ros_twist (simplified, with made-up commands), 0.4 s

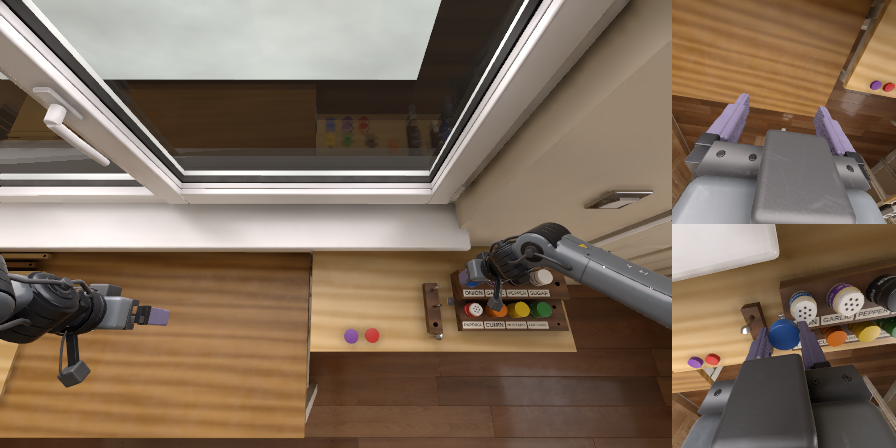R 376 -383 152, 0 0 -100, 0 -100 0, 42. L 254 387 386, 0 0 -100, 0 -100 0, 94. Base. Head 0 69. Camera 216 0 986, 36 0 -93, 0 -100 0

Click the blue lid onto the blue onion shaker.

right_twist: {linear: {x: 0.028, y: -0.074, z: -0.030}, angular: {x: 0.00, y: 0.00, z: 0.00}}
right_gripper: {position: 0.029}
left_twist: {linear: {x: 0.000, y: 0.000, z: 0.000}, angular: {x: 0.00, y: 0.00, z: 0.00}}
left_gripper: {position: 0.094}
cmd_vel: {linear: {x: 0.000, y: 0.000}, angular: {z: 0.000}}
head: {pan: 0.00, tilt: 0.00}
